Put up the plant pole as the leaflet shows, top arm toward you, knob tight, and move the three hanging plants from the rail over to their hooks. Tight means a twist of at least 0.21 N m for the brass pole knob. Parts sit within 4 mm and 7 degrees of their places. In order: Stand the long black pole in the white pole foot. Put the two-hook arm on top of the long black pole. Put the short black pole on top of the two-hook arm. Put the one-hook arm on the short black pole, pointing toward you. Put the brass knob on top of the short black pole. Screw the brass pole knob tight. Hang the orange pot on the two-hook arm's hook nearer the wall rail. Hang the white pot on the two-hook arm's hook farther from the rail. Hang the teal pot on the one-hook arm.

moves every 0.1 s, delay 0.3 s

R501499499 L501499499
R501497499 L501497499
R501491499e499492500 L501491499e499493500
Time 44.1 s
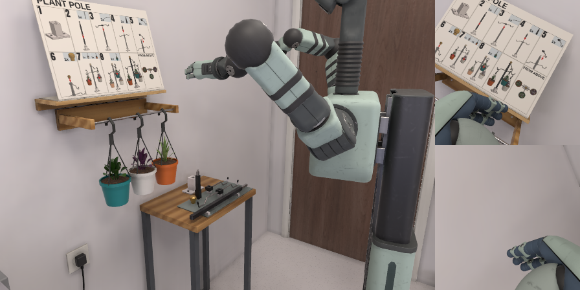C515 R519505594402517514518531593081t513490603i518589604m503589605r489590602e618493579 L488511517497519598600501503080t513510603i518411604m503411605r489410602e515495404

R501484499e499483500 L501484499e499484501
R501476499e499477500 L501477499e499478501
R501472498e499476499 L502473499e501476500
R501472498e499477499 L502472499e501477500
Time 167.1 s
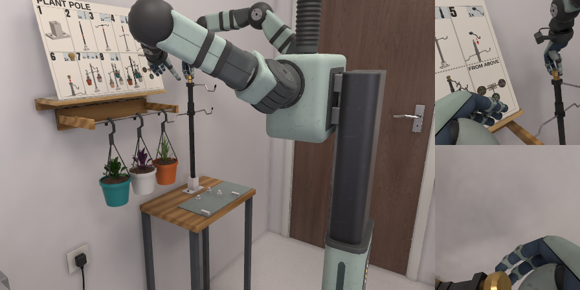C515 R469519607511599498446507584024t508519604i520557605m500556605r492536547e541464550 L459514523539572558564524427080t513510603i518411604m503411605r489410602e471485407

R502495499500495500500t502493499i500507500m500508500r500499503
R503485499t504490500i500511500m503512500r500499504
R504475500500501501500t504494500i500507500m504508500r500499504
R508476502501507504500t503498501i500502500m503503500r500499505
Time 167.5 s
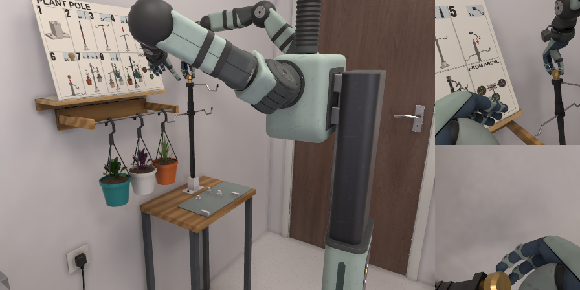C515 R469518607511599499437508577030t508517604i520560605m500559605r492536547e543462552 L459514523539572558564524427080t513510603i518411604m503411605r489410602e471485407

R512484503502513507500t502501500m502499500r500499505
R516493504502516508500t501502500m501499500
R517498504502517508500m501499500
R517501504503518508500r500500501
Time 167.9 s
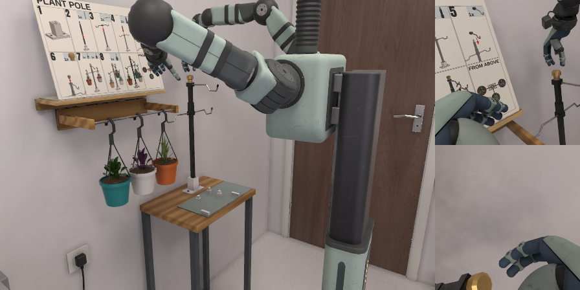C515 R471509608506600500443504582042t512512604i520566605m504567605r492534553e546460550 L459514523539571558564524427080t513510603i518411604m503411605r489410602e471485407

R516502503503518509500
R515502503503517509500
R516501503502517508500
R517501504502518508500
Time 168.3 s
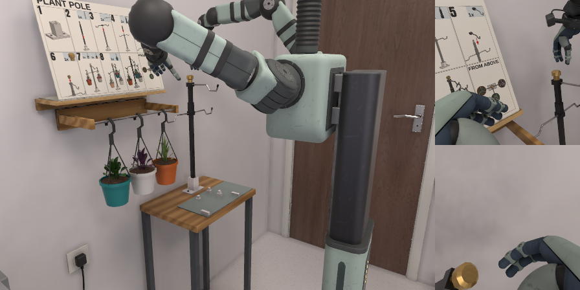C515 R477509610494600503466495594040t512513604i520566606m505566605r492534555e550456548 L459514523539572558564524427080t513510603i518411604m503411605r489410602e471485407

R516502504503518508500
R516502503503517508500
R516502503502517509500
R516501503502518509500
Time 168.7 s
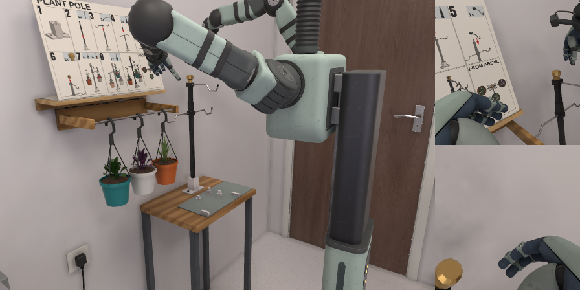C515 R482510612484598510492489599040t512513604i520566606m505566605r492534555e553454547 L459514523539572558564524427080t513510603i518411604m503411605r489410602e471485407

R516502503503518508500
R515502503503517508500
R515502503502517508500
R516502503502518508500
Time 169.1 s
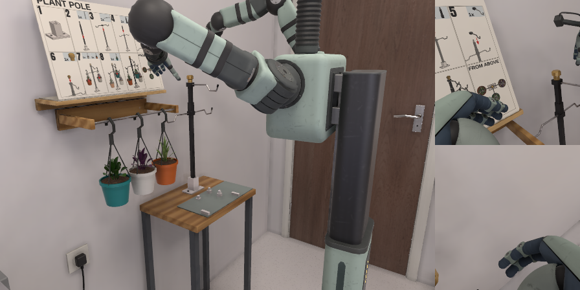C515 R488511613475595518518486597040t512513604i520566606m505566605r492534555e554453546 L459514523539572558564524427080t513510603i518411604m503411605r489410602e471485407

R516503503503518508500
R515502503503518509500
R515502503502517509500
R515502503502517508500
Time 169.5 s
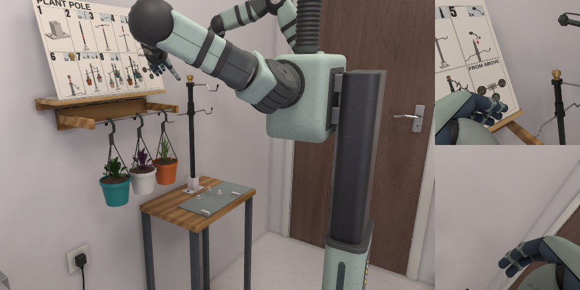C515 R494512615470591529544487589040t512513604i520566606m505566605r492534555e553453546 L459514523539572558564524427080t513510603i518411604m503411605r489410602e471485407

R515502503502518508500
R515502503503518508500
R515502503503517508500
R514502502502516508500
